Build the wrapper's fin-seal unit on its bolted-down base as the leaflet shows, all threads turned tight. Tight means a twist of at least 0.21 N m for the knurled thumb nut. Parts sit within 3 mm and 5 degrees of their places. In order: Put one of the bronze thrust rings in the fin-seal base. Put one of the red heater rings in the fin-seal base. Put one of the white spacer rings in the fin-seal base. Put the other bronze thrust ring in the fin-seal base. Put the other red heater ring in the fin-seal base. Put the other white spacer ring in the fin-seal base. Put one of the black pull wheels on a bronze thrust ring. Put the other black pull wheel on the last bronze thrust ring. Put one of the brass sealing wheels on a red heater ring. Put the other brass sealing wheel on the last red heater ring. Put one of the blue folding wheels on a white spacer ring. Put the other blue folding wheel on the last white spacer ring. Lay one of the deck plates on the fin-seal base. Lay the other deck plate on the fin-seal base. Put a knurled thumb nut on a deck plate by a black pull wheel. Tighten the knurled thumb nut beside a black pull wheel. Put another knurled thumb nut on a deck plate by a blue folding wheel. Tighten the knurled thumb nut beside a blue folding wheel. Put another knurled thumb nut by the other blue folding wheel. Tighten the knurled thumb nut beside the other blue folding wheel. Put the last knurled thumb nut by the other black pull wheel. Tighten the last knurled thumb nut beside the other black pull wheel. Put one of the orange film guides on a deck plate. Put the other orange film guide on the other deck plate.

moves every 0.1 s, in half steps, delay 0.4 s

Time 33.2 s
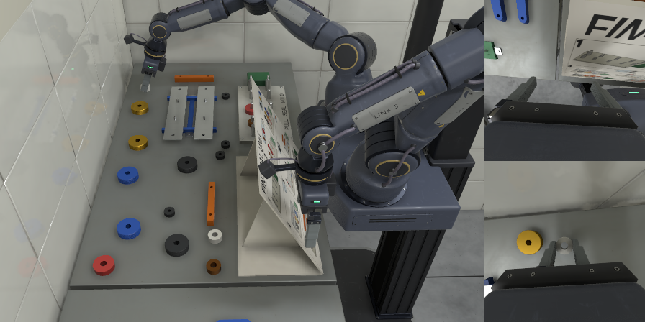C540 R420711597466594500498500600032e513633597 L534679414500600500497500600110e600577416

R610484490e578436517
R608486490e576438505
R612486488e578438497
R612486488
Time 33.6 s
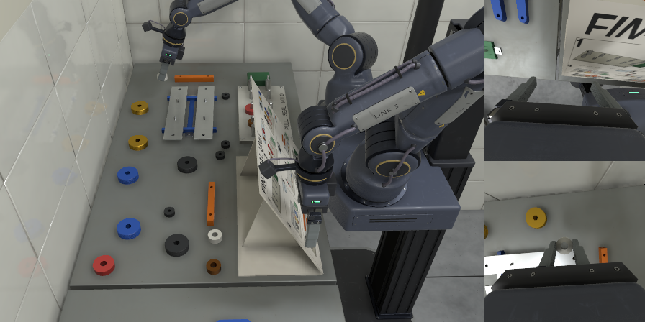C540 R438701595465594500498499600032e527615601 L534679414500600500497500600110e600577416

R612486488
R610488488
R608488490
R610490490
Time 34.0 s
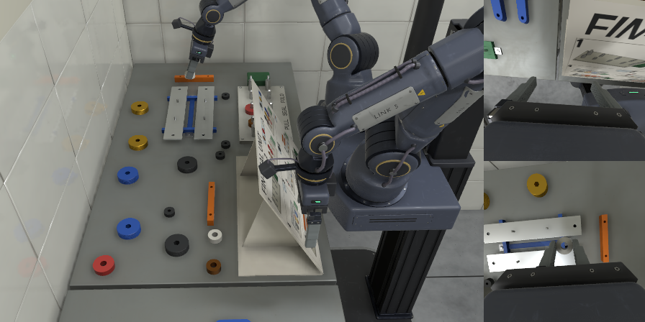C540 R461698593466594500498499600032e544601603 L534679414500600500497500600110e600577416

R610494490
R610502488
R592516490
R566534495
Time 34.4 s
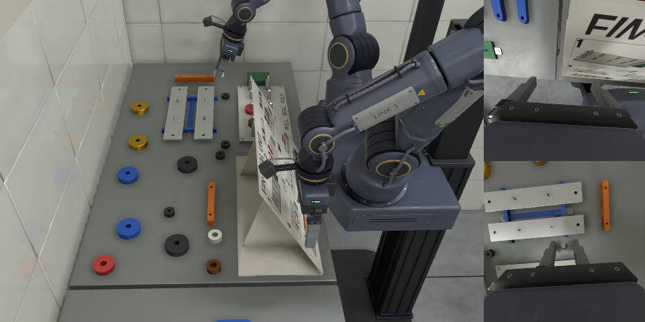C540 R485695591466594500498500600032e560588597 L534679414500600500497500600110e599577416

R536544499
R514546500
R504534498
R500514498
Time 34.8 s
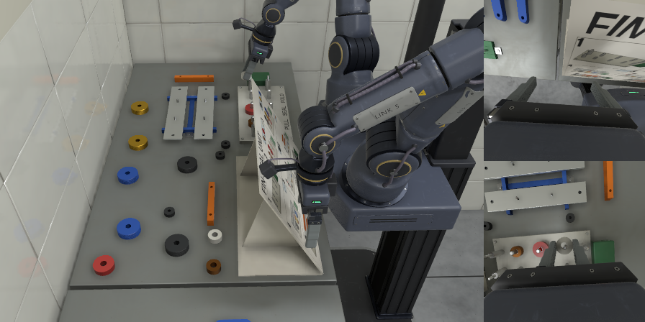C540 R506698589466594500498500600032e573580587 L534679414500600500497500600110e600577416

hold
hold
hold
R502502500
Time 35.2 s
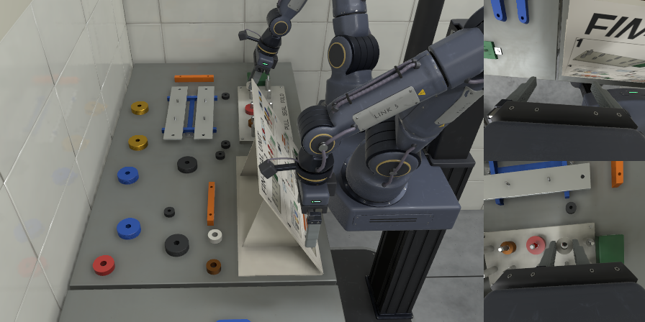C540 R509706589466594499498500600032e568583591 L534679414500600500497500600110e600577416

R502506500
R502508500
R502510500
R502510500
R500510500
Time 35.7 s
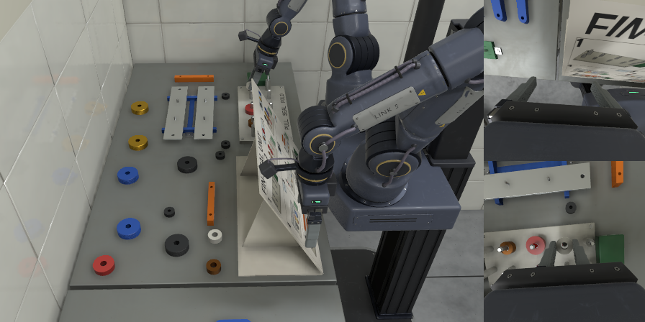C540 R509706589466594499498500600032e568583591 L534679414500600500497500600110e600577416

R500510500
R502510500
R502510500
R502510500
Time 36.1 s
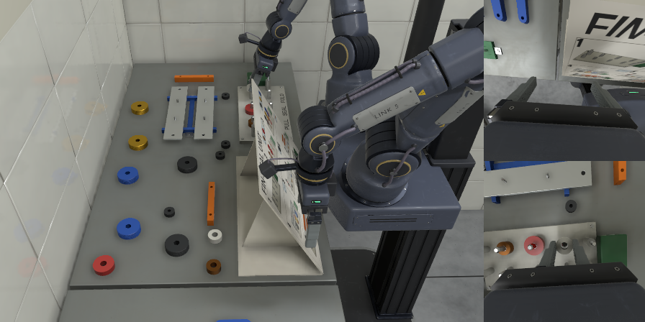C540 R509708589466594499498500600032e565584592 L534679414500600500497500600110e600577416

R500510498
R502510498
R502512498e466500481
R502512498e460500477
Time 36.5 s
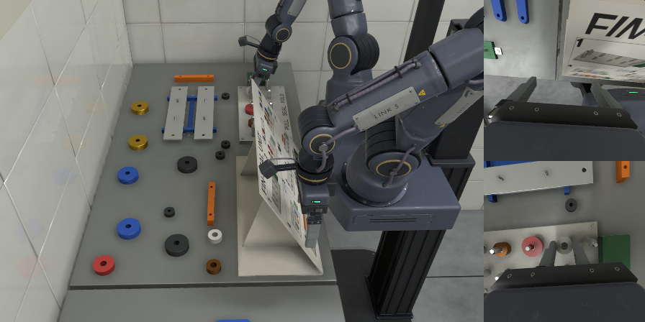C540 R509711589466594499498500600032e561584592 L534679414500600500497500600110e600577416

R502510500e462500475
R502510500e468502481
R500510500
R502510500
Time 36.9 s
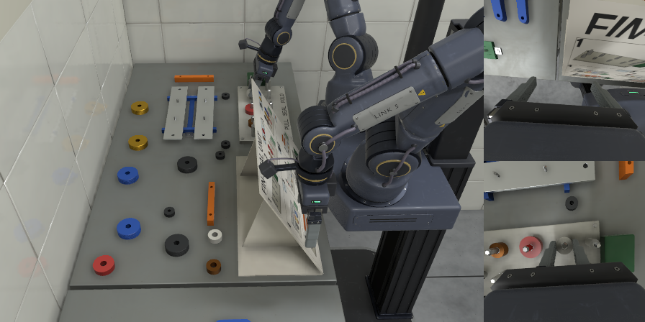C540 R509714589466594499498500600032e555584589 L534679414500600500497500600110e600577416

R502506500
R500502500
hold
hold
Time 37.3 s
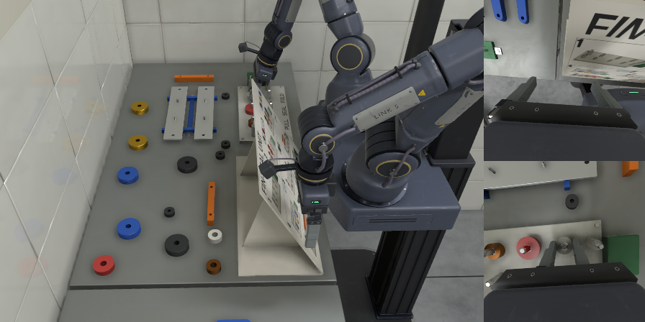C540 R509716589466594499498500600032e548585585 L534679414500600500497500600110e600577416

R502500500
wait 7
R502498500500500500511 L502500500500500500460
L502500500500500500460
L502498500500500500460
L502498500500500500460
L502500500500500500460
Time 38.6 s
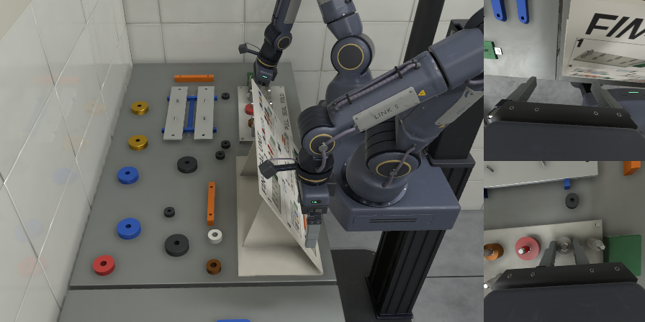C540 R509717589466594499498500600032e546585584 L534679414500600500497500600110e600577416

R500500500 L502500500500500500469
hold
hold
hold
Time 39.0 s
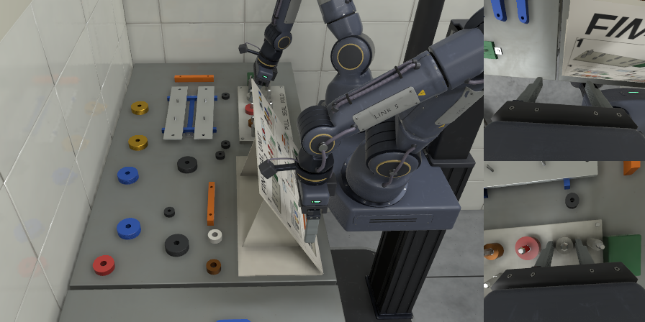C540 R509717589466594499498500600043e546585584 L534679414500600500497500600086e600577416

R502494498 L506498496
R502488498 L512496494500502500500
R502484500 L516494492
R502486500e540498523 L516494492500502500500
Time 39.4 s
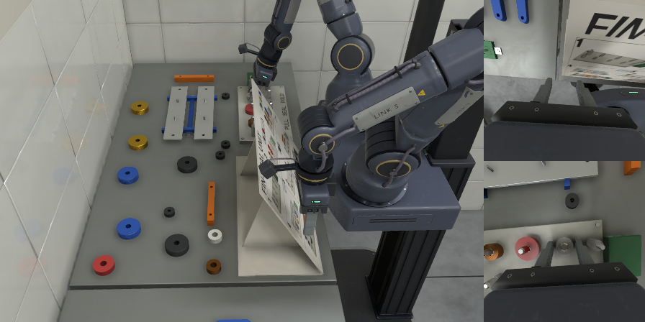C540 R509717589466594499498500600043e546585584 L534679414500600500497500600048e600577416

R502488496498500500500e551504539 L516494492
R502486498e559508545 L514494492500502498500
R500474504500500502500e567504537 L518492488
R500458506502500502500e572494515 L530488479500504498500
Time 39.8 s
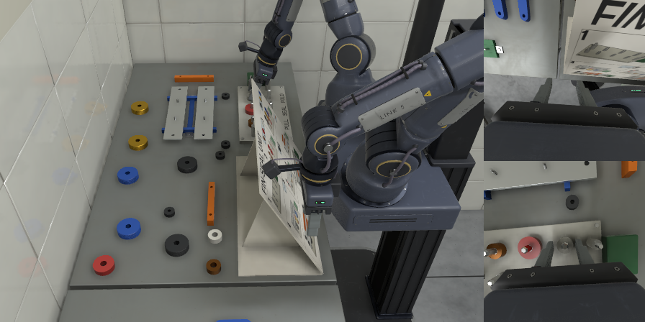C540 R509714589466594499498500600043e550584586 L536678412500600500498500600048e602578416

R502446502 L544484473500506498500
R508440498500502500500 L545482467500508498500
R522444504500508496500 L533478459500508498500
R536450507500512492500 L521476454500508496500
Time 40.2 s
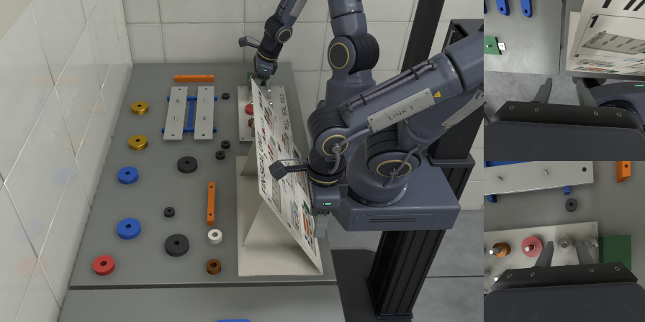C540 R509710589466594499498500600043e562585594 L540676410501600500500500600048e606579417

R548456509498514492500 L503476454500508496500
R566462515498520490500e508460386 L461484463498510496500
R586466522498524488500 L423490469498510494500
R594470524498524488500 L402494478498512494500
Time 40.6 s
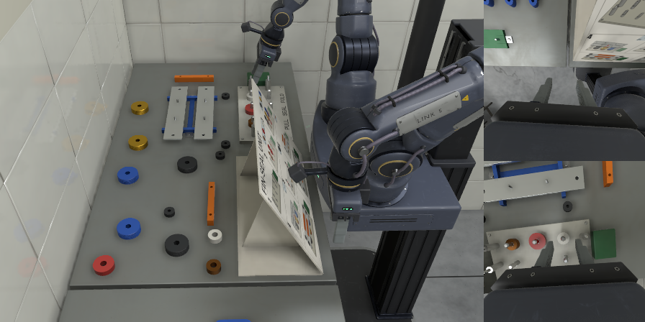C540 R512699590467594501501499600043e576580587 L547673404502600500505500600048e616582418

R605476526496526488500 L394496486498512496500
R609478526496528488500 L394498490500512496500
R608480524496528486500 L396500490500512496500
R608480524496528486500 L396504490498512498500
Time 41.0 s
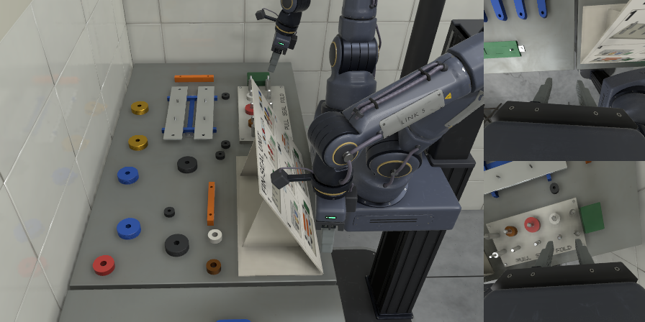C540 R528690594476597505517500598043e579571564 L538669395507600499513500599048e605579417

R609480526494528486500e477500472 L396508494498512498500
R609482526494526486500 L400518504498512496500
R602484524494524486500 L408530516498512496500
R592484522494522488500 L423548529498512498500
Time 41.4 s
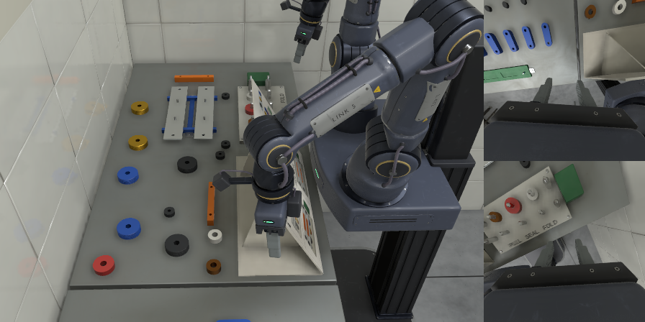C540 R551685599485599506537500593043e580570548 L515669392510599498522500598048e577575419

R580486518494520490500 L441564541498512498500
R566490515494516492500 L461578553498512496500
R550492511496512492500 L481582556498512496500
R528496505 L495580558498512498500e454522527
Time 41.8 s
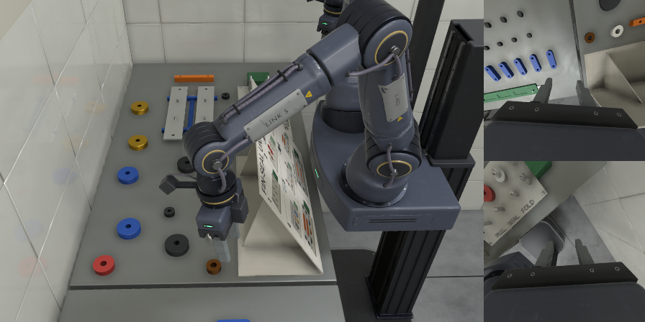C540 R572681604494600503553500585043e576570544 L494674393514599496531500595048e552579422

R512498502500502498500 L501578558498512498500e457522531
L503570552500510498500
L503558544500508498500
L503544532500506498500
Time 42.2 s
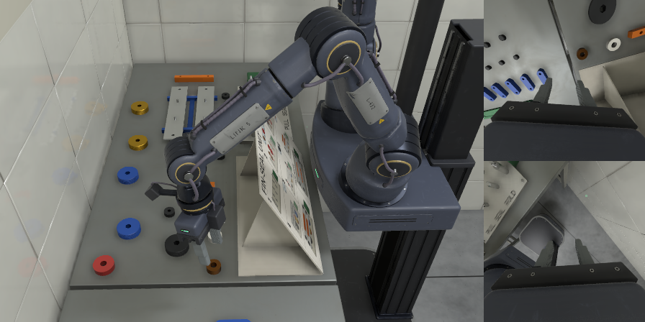C540 R584679607500600500562500578043e575570548 L486691404517598493539500592048e537585426

L502534526500506500500
L502518514500504500500
hold
hold
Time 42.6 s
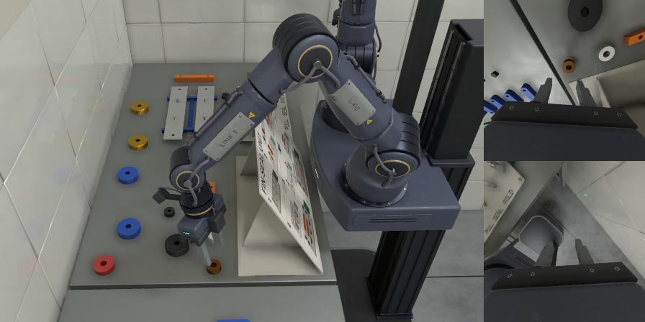C540 R584679607500600500562500578043e574570548 L486705414518598491545500589048e528590432

hold
R502500500
hold
R502502500 L502500498
L502500498
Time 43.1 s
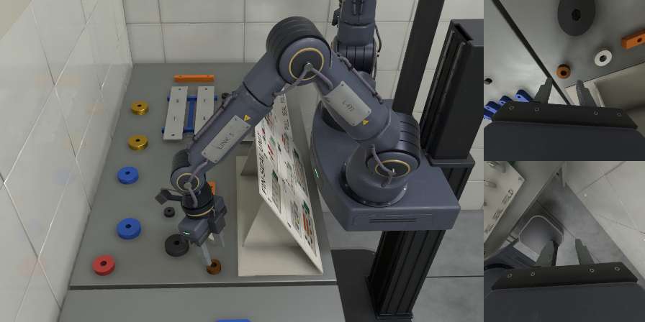C540 R584679607500600500562500578043e574570548 L486709417518598490548500588048e525592433

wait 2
L502516498
L500532498
R502500500 L500540498
L502538500
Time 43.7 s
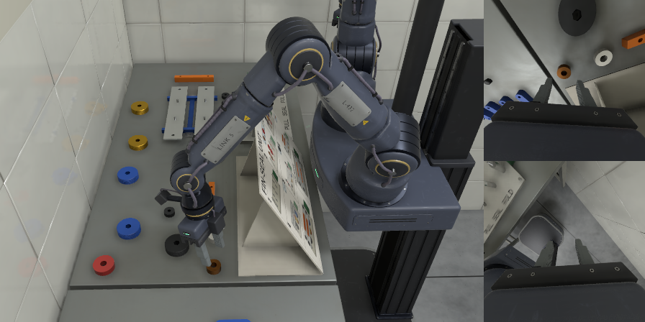C540 R584679607500600500562500578043e575570548 L486709417518598490548500588048e525593433

L502530500
L502520500
L502510500
hold
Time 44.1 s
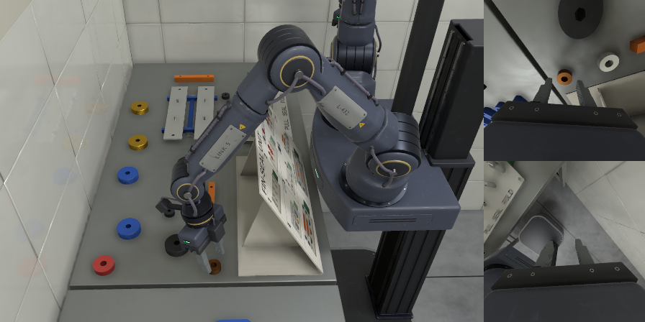C540 R584679607500600500562500578043e575570548 L486716417518598490548500588048e522596433

hold
hold
L502498500500500500460
L502498500500500500460
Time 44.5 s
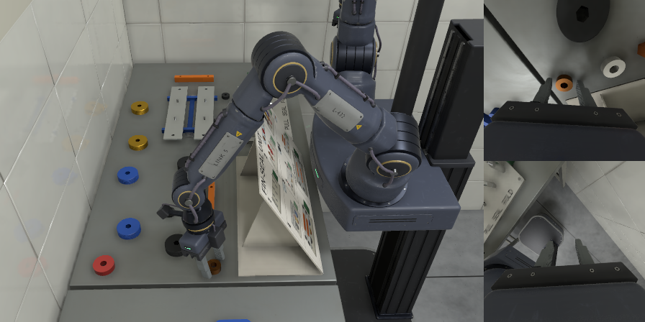C540 R584679607500600500562500578043e575570549 L486720417518598490548500588048e519599433

L502498500500500500460
hold
L502500500500500500460
hold
L502488500
L502466500
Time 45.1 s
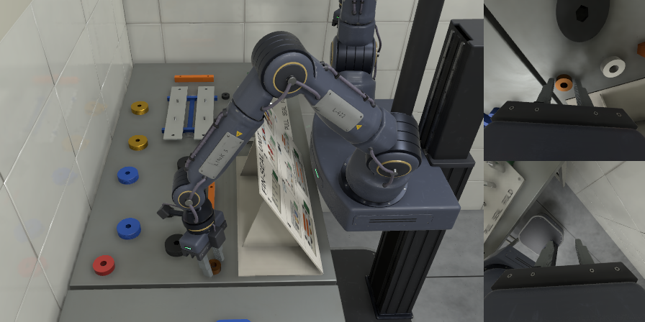C540 R585679607500600500562500578043e575570549 L486720417518598490548500588033e519599433

L500444504
L500430516500502500500
L501434542498506500500
L501450572498508500500
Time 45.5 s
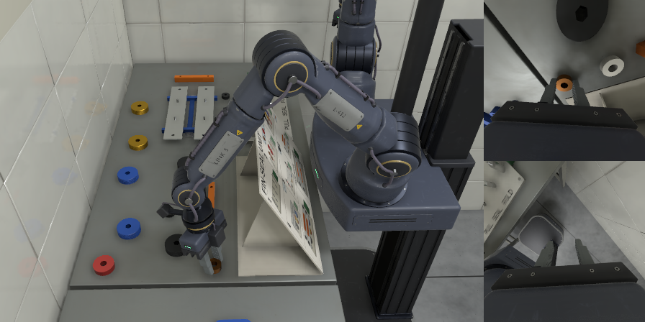C540 R584679607500600500562500578043e575570549 L486719417519598490548500588031e519598433

L500464594500510500500
L500476602500510500500
L500482604500508500500e505492554
L500486604502508500500e503498554
